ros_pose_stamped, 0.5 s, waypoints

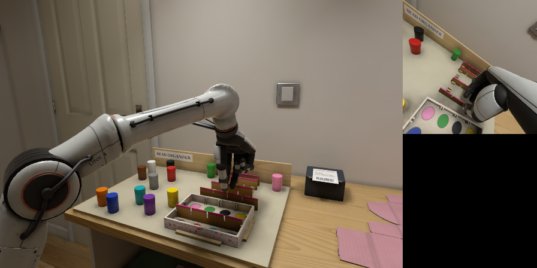R 661 -228 82, -12 1 -99, 99 -4 -12, 13, tips 21 49 176, 34 84 178, 8 84 177, -14 57 94, -30 56 84. Base. Camera -26 -472 410, 88 42 -22, 43 -90 -2
pose: {position: {x: 0.6607, y: -0.2277, z: 0.0817}, orientation: {x: -0.721, y: -0.690, z: 0.040, w: 0.044}}
gripper: {position: 0.0133}
thumb: {thumb_x: 0.0213, thumb_y: 0.0493, thumb_z: 0.1761}
index: {index_x: 0.0337, index_y: 0.0841, index_z: 0.1778}
middle: {middle_x: 0.0084, middle_y: 0.0837, middle_z: 0.1772}
ring: {ring_x: -0.0144, ring_y: 0.0569, ring_z: 0.0940}
little: {little_x: -0.0301, little_y: 0.0555, little_z: 0.0845}
base: {forward: 0.0000, left: 0.0000, turn_left: 0.000}

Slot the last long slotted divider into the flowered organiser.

pose: {position: {x: 0.6598, y: -0.2294, z: 0.0483}, orientation: {x: -0.721, y: -0.690, z: 0.040, w: 0.044}}
gripper: {position: 0.0130}
thumb: {thumb_x: 0.0214, thumb_y: 0.0485, thumb_z: 0.1761}
index: {index_x: 0.0345, index_y: 0.0833, index_z: 0.1778}
ring: {ring_x: -0.0145, ring_y: 0.0574, ring_z: 0.0935}
little: {little_x: -0.0301, little_y: 0.0558, little_z: 0.0845}
